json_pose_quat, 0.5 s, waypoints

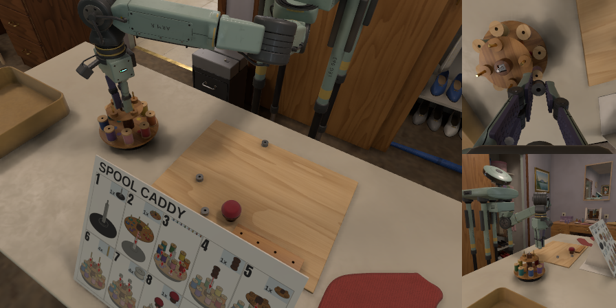R 734 -235 172, -1 0 -100, 29 96 0, 18. Base. Camera 1168 325 709, -60 -32 -73, -52 85 5
{"arm": {"position": [0.734, -0.235, 0.172], "rotation": [0.005, -0.149, -0.989, 0.000], "gripper": 0.018}, "base": [0.000, 0.000, 0.000]}

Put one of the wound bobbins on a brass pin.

{"arm": {"position": [0.735, -0.291, 0.170], "rotation": [0.000, -0.139, -0.990, 0.000], "gripper": 0.011}, "base": [-0.001, 0.000, 0.000]}
